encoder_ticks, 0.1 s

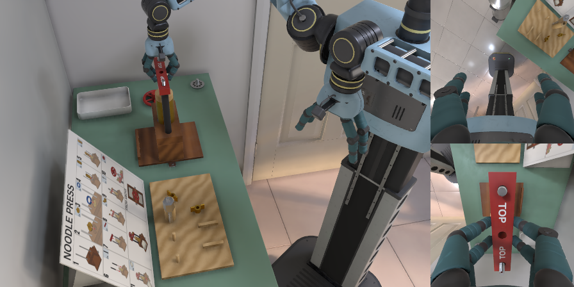R joints 47 119 -70 99 107 -69 13, 261 -617 308, 1 -1 -100, 84 -54 1, 26, tips 19 -21 130, 19 21 130, -19 21 130, -19 -21 130. L joints 123 18 -88 115 -57 87 7, 285 -14 472, 0 0 -100, 0 -100 0, 112, tips 19 66 131, 19 -66 131, -19 -66 131, -19 66 131. Torso joints 902. Base. Camera 906 263 1083, -50 -50 -71, -71 70 1
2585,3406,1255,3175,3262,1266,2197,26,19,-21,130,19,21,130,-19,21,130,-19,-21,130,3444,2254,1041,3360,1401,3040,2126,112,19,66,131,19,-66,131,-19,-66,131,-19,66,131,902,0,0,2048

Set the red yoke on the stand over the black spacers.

2585,3406,1253,3175,3262,1269,2195,11,19,-3,123,19,-8,116,-19,-8,116,-19,7,116,3444,2253,1041,3360,1401,3040,2126,112,19,66,131,19,-66,131,-19,-66,131,-19,66,131,902,0,0,2048
